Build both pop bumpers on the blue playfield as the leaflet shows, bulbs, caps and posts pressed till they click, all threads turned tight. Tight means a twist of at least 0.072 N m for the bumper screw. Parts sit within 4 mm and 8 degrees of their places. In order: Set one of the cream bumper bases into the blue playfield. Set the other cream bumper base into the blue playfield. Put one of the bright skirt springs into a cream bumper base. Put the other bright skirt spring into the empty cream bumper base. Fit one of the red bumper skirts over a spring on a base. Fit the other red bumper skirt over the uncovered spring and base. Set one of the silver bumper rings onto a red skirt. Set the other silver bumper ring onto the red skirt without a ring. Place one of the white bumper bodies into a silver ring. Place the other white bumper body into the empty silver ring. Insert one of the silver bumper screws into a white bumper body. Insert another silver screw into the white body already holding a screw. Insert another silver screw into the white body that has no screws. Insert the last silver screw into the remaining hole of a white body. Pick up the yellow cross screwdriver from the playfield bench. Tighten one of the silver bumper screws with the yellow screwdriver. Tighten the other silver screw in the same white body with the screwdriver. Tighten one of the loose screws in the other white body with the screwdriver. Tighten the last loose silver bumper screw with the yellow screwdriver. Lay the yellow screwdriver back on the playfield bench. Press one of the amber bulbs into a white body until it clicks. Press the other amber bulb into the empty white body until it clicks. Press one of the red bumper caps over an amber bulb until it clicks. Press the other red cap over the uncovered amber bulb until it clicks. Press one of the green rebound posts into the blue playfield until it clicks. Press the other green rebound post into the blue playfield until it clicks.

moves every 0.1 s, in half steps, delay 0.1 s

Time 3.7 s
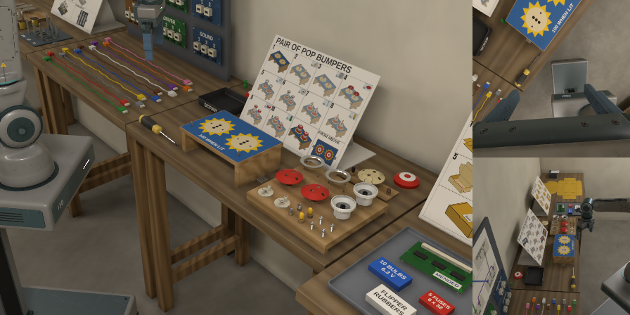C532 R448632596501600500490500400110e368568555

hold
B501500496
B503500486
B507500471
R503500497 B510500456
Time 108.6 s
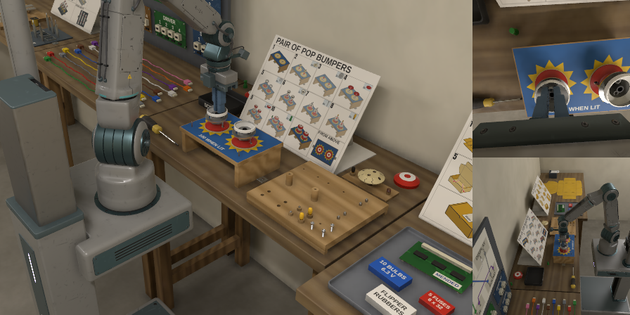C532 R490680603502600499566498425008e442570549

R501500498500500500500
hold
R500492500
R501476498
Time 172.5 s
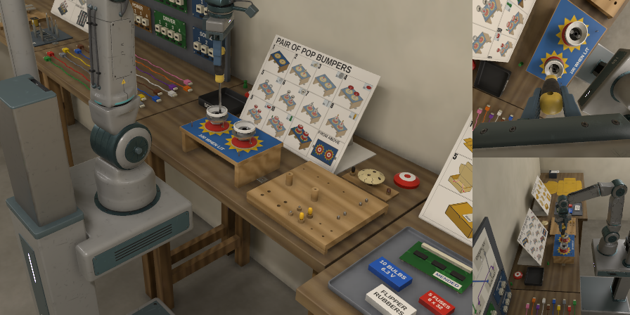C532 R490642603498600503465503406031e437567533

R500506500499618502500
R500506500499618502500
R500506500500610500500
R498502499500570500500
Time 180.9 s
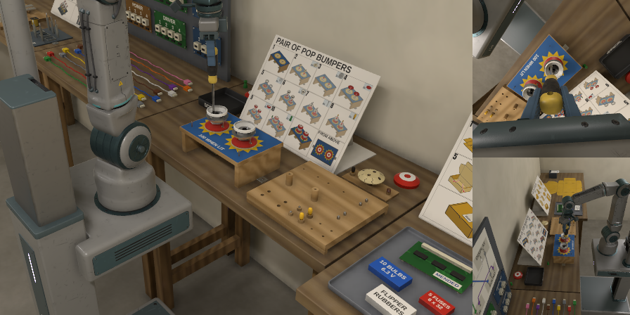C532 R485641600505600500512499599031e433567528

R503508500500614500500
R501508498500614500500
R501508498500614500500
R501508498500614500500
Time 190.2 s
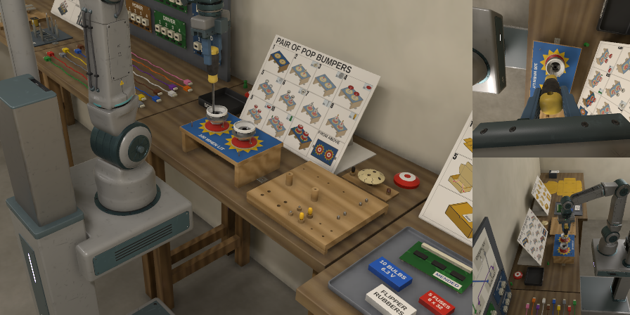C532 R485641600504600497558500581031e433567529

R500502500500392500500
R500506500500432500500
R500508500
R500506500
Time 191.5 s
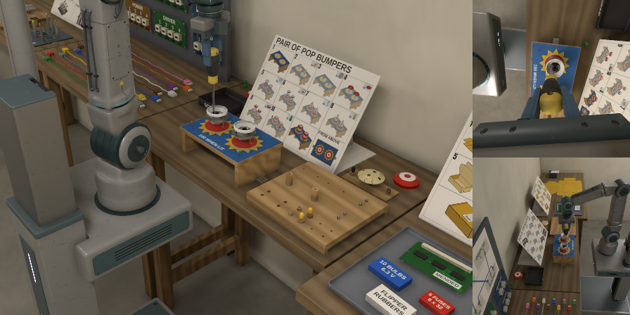C532 R485642600504600498569499572031e434567529

R501504498499618502500
R501504498502618501500
R500504497500618500500
R498504499500618500500
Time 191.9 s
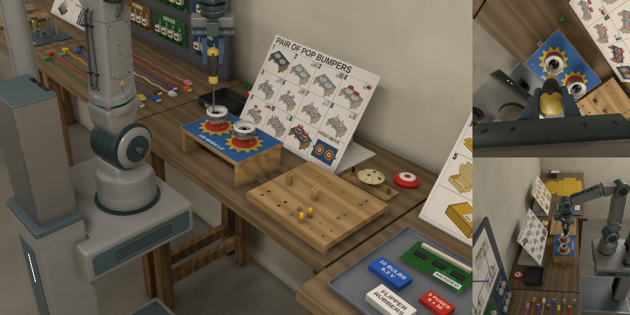C532 R486642600500600497600500494031e434567531

R498504499499618502500
R498504499502618501500
R500504497502618501500
R498504499502618501500
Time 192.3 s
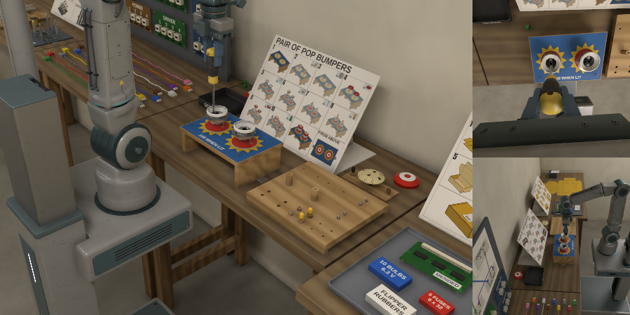C532 R486642599498600500559501420031e434567530

R499504502502618501500
R497504500500618500500
R500504500502618501500
R500504500502618501500
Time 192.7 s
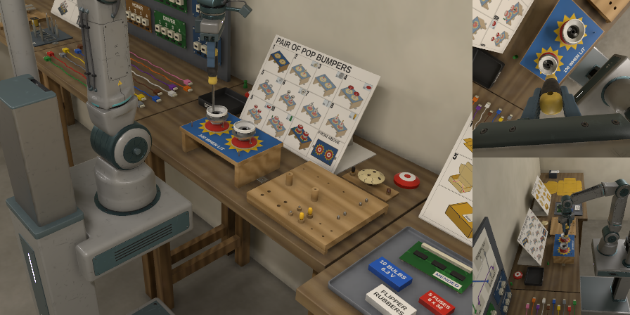C532 R485642599498600503477502403031e432567529

R499504502502618501500
R499504502500618500500
R499502502500610500500
R500498500502570501500
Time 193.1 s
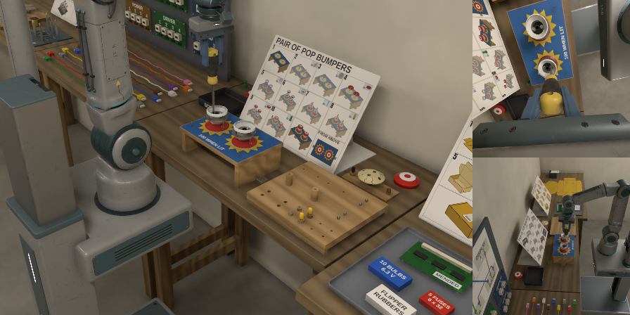C532 R485642599501600505411503455031e430567529

R501494498502518501500
R501492498500456500500
R500496500500410500500
R500500500500390500500
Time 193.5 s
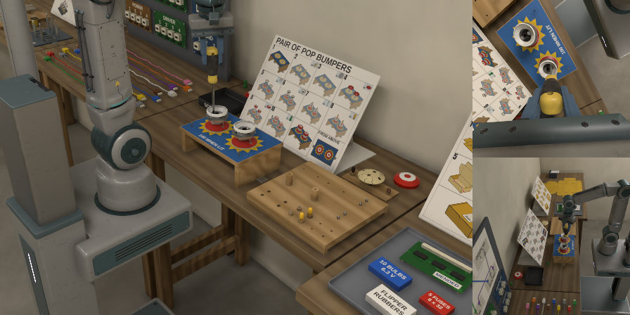C532 R485641599501600505405503469031e430567528

R501500498498384499500
R501498498498384499500
R500498500497384500500
R500500500497384500500
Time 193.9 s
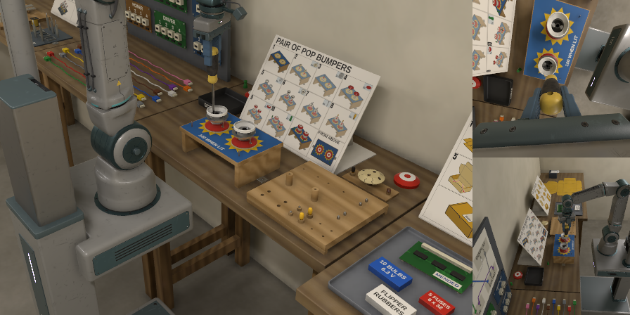C532 R485641599498600504460503408031e432567529

R503500500500384500500
R503500500500386500500
R500498500500386500500
R500498500498384499500
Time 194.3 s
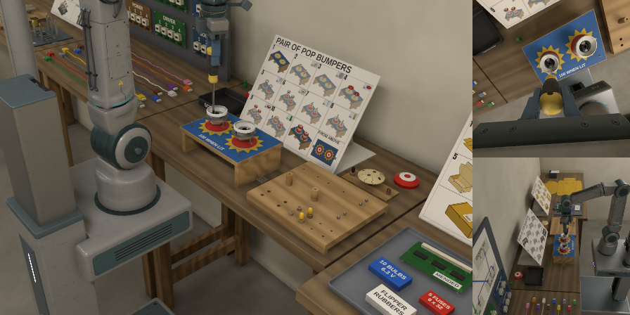C532 R486641599497600500544501410031e433567530

R502500501498384499500
R502500501497384500500
R500500503497384500500
R499500502500384500500
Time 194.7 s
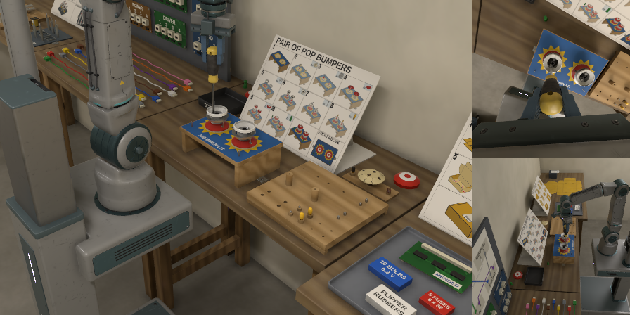C532 R486641599499600497597500476031e434567531

R500500500500386500500
R500498500500386500500
R500498500500384500500
R498500499500384500500
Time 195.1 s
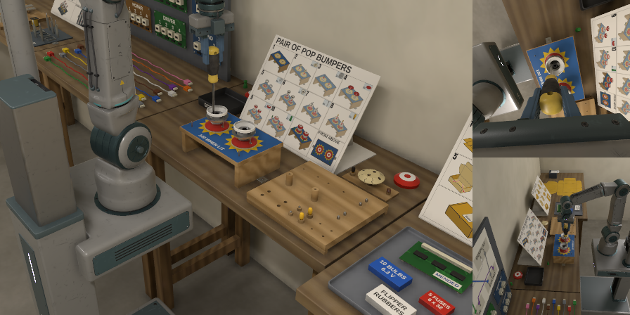C532 R486641600503600497581500558031e434567530

R498500499498384499500
R500500500498384499500
R499500502500392500500
R500506500500434500500
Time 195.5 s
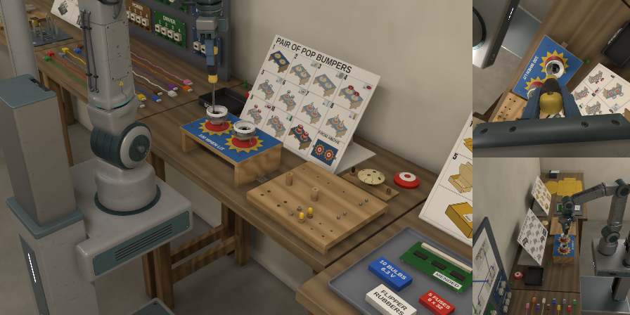C532 R485641600505600499507500600031e433567528

R500510500500476500500
hold
hold
R501502498500550500500
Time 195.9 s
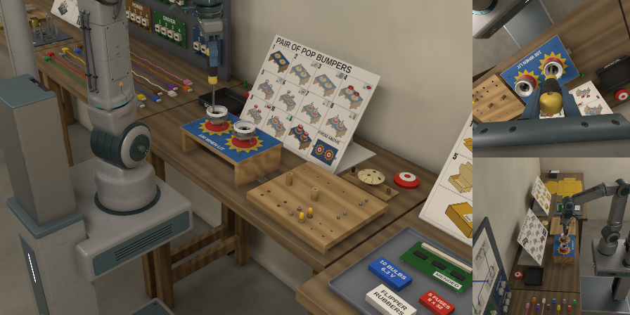C532 R485642600505600501477500597031e433567527

R501502498500598500500
R501502498500614500500
R501502498500616500500
R501502498500618500500
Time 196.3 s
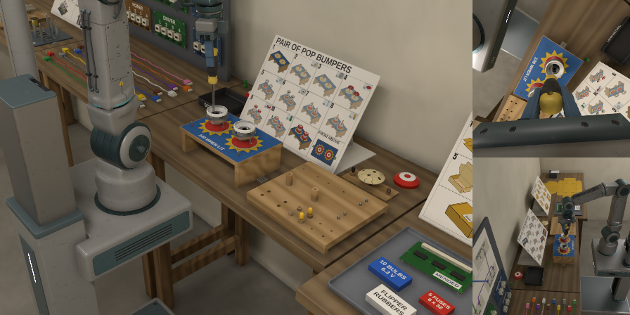C532 R485642600505600499532499595031e433567528

R501502498499618502500
R501502498499616502500
R500502497500616500500
R500502497500618500500
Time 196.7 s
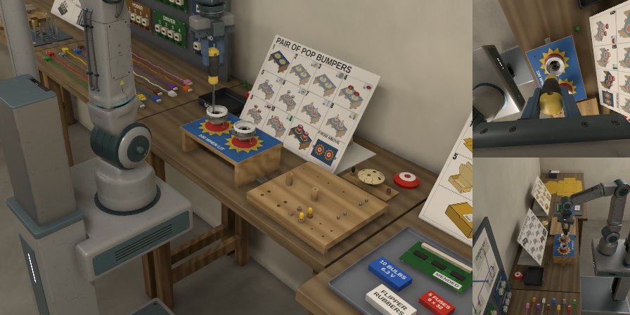C532 R486642600502600497593499536031e434567530

R500502497502616501500
R500502500500616503500
R498502499499616502500
R498502499500616500500
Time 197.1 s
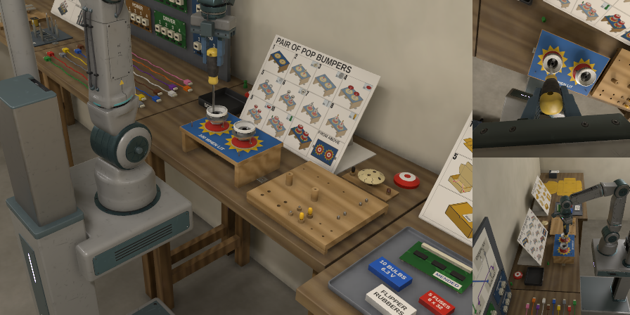C532 R486642599499600499587501451031e434567531

R498502499502616501500
R498502499502616501500
R497502500500614503500
R497502500502614501500
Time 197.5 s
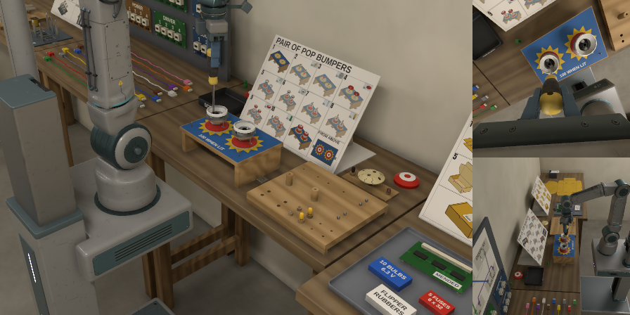C532 R486642599498600502519502402031e433567530

R497502500502616501500
R499502502502616501500
R499502502500616503500
R499502502502616501500
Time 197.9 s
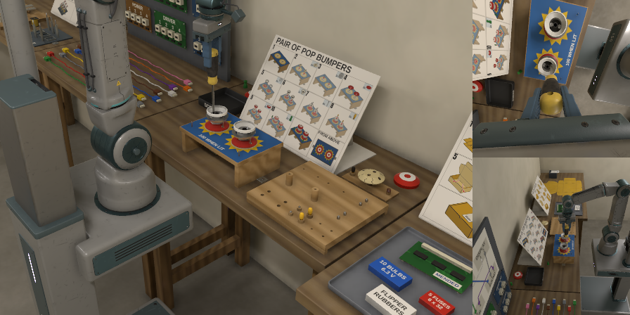C532 R485642599499600504437503422031e431567529

R499502502502608501500
R500496500500566500500
R500492500500516500500
R500492500500456500500
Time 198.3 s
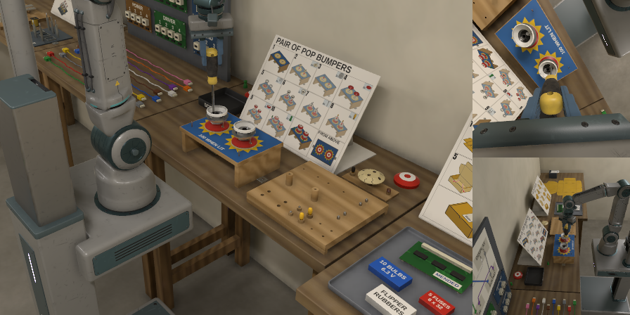C532 R485642599502600505402503482031e429567528

R500496497500408500500
R501498498499388502500
R500498500497384500500
R502500501498384499500
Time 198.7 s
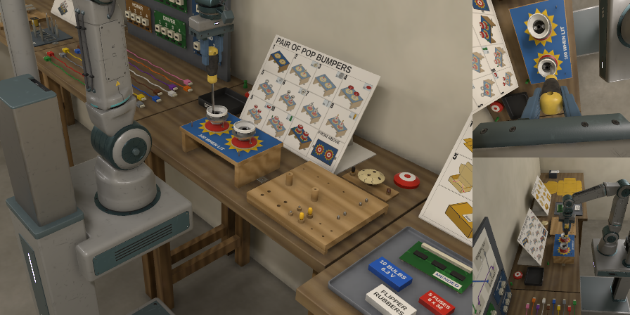C532 R485641599499600505425503433031e430567528

R501500498500384500500
R501500498500386500500
R503500500500386500500
R502500501498384499500
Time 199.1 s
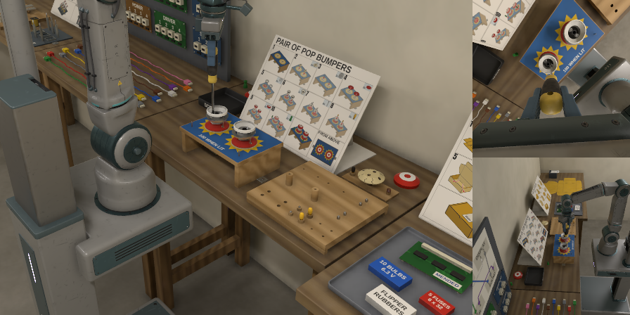C532 R485641599497600502503502400031e432567529

R502498501498384499500
R500498500498384499500
R500500500498384499500
R502500501500386500500
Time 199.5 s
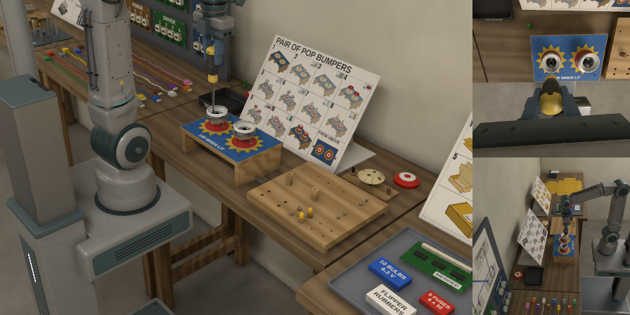C532 R485641599498600499578501438031e434567530

R502498501499386502500
R500498500497384500500
R499500502498384499500
R499500502500384500500
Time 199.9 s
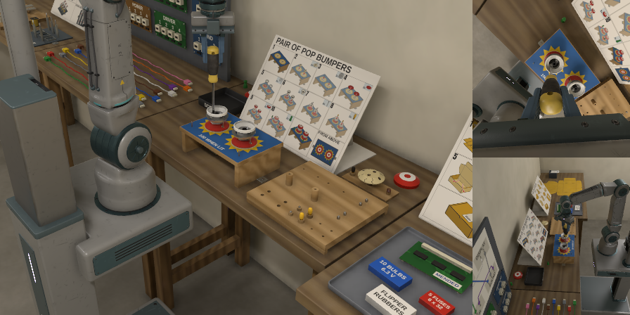C532 R486641600501600496598500519031e434567531

R500500500500384500500
R500500500500384500500
R498498499500386500500
R498500499498386499500
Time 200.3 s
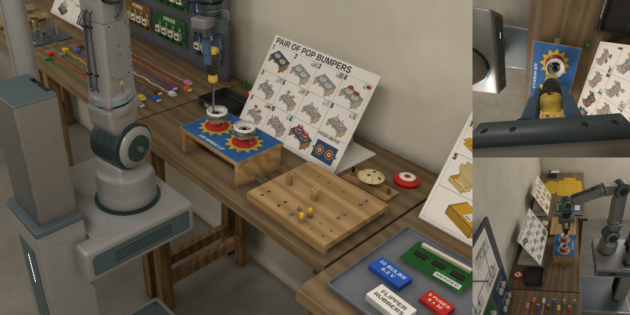C532 R485641600504600498548500588031e433567529

R500502500498392499500
R500506500500432500500
R500508500500476500500
R500506500500496500500
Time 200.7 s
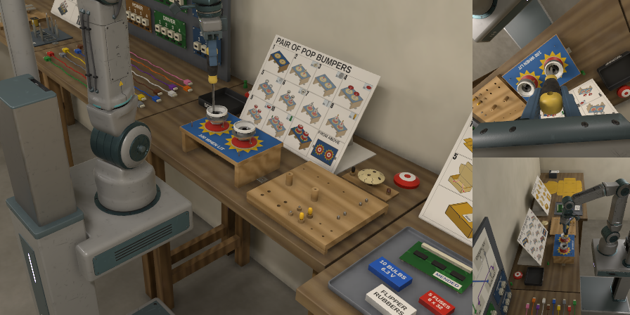C532 R485641600506600500479501598031e433567527

hold
hold
R501502498500548500500
R501502498500598500500
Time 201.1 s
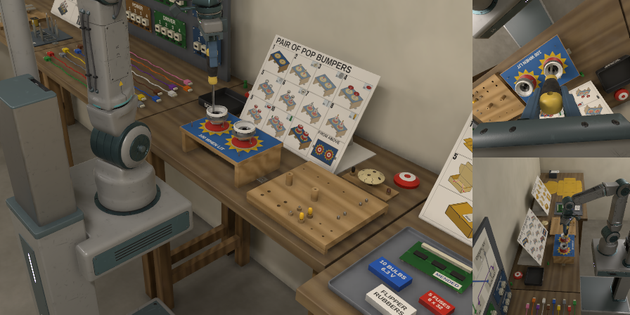C532 R485642600506600501481500598031e433567527

R501502498500616500500
R501502498500616500500
R501502498499616502500
R501500498499616502500
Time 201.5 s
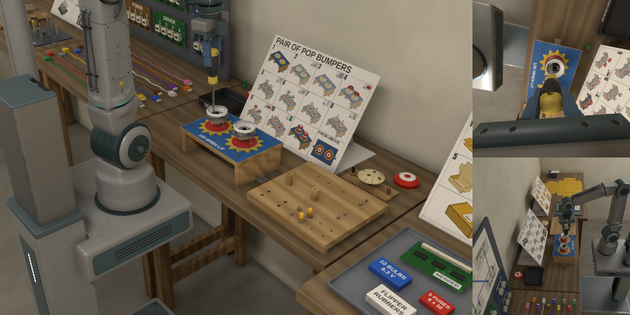C532 R485642600504600498561499579031e433567529

R500500497500616500500
R500500497500616500500
R500500497500616503500
R501500498500616503500
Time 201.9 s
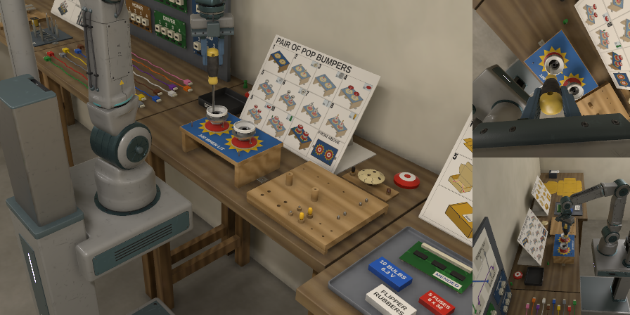C532 R486642599501600498600499504031e434567530

R498500499499616502500
R498502499500616500500
R498502499500614500500
R498502499502616501500
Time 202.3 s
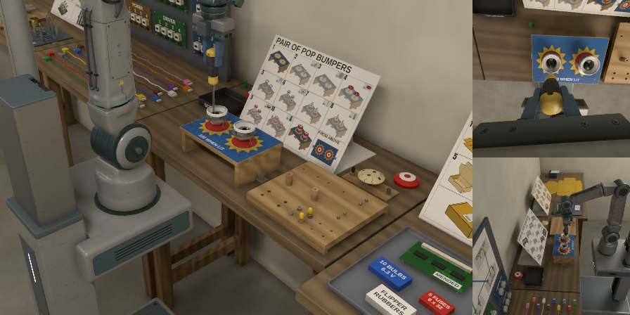C532 R485642599498600499567501426031e434567530

R498502499502616501500
R498502499502616501500
R497502500502616501500
R499502502502616501500
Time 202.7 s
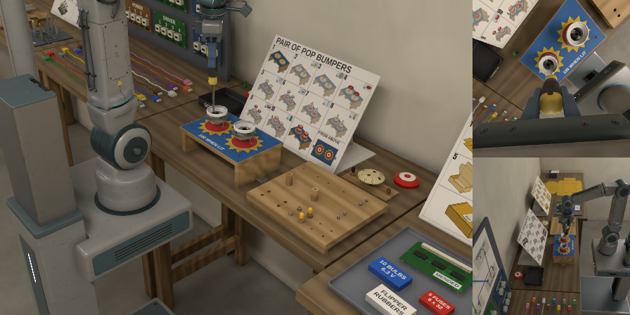C532 R485642599498600503497503400031e432567529

R499502502502614501500
R500502500502614501500
R500502500502616501500
R499500502502608501500
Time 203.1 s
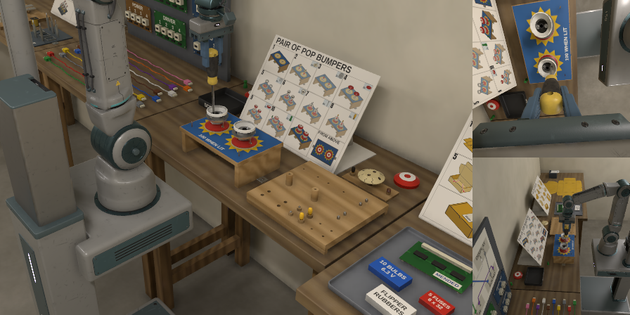C532 R485642599501600505416503446031e430567528

R499496502500568500500
R500490500500516500500
R501490498499456502500
R501496498499408502500
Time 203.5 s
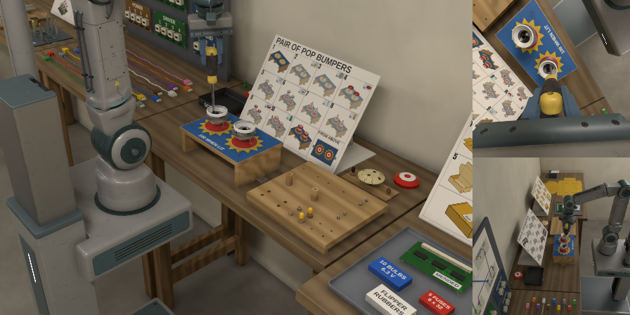C532 R485641599502600505403503478031e429567528

R500500500500388500500
R500500500500384500500
R501498498498384499500
R503500500498384499500
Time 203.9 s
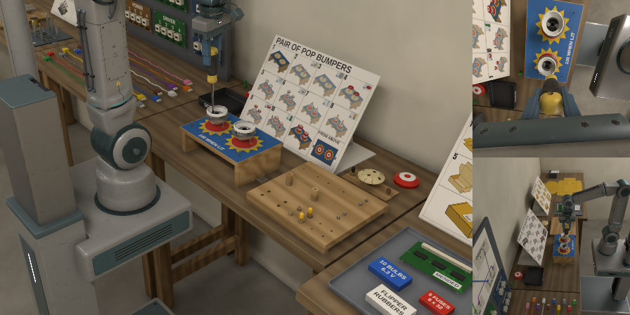C532 R485641599498600504451503413031e431567528

R501500498500386500500
R501500498499386502500
R503500500498384499500
R502500501498384499500
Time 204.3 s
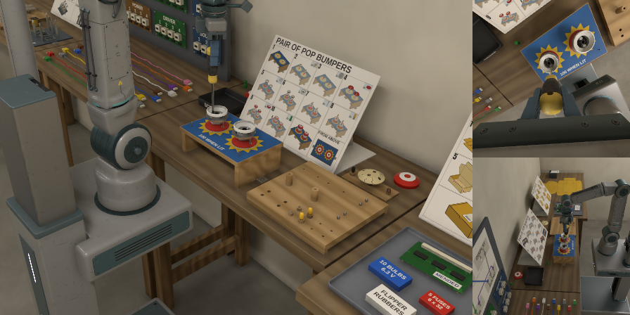C532 R485641599497600501534502406031e433567530

R500498500498384499500
R500498500500384500500
R502498501500386500500
R500500503498386499500
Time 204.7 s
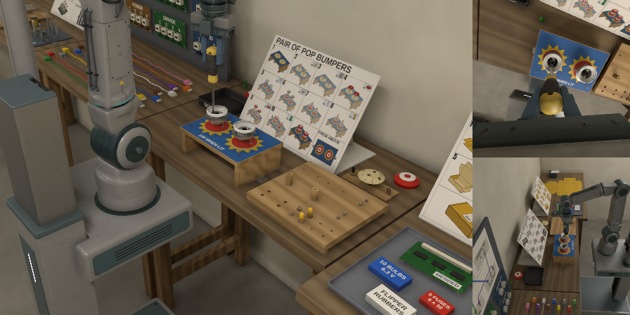C532 R486641599499600498594501466031e434567530

R500500503498384499500
R500500500498384499500
R500500500498384499500
R500500500500384500500
